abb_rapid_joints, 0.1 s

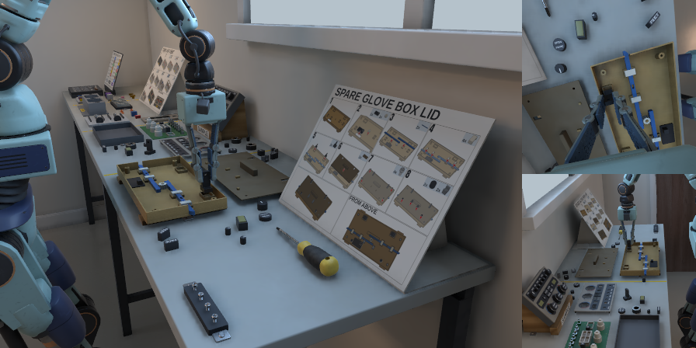R joints 13 27 -10 121 9 32 61, 409 -154 78, 0 0 -100, -100 2 0, 19. Torso joints 418. Base. Camera 87 -1110 422, 41 85 -33, 90 -44 -1
MoveAbsJ [13.1,27.4,-10.3,121.1,8.6,31.9,61.4], vmax, fine, tool0;
g_MoveTo 18.7;
Set_torso [417.9];
Set_base [0.0,0.0,0.0];

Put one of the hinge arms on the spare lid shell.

MoveAbsJ [13.3,28.0,-10.2,120.9,8.8,31.5,61.2], vmax, fine, tool0;
g_MoveTo 0.0;
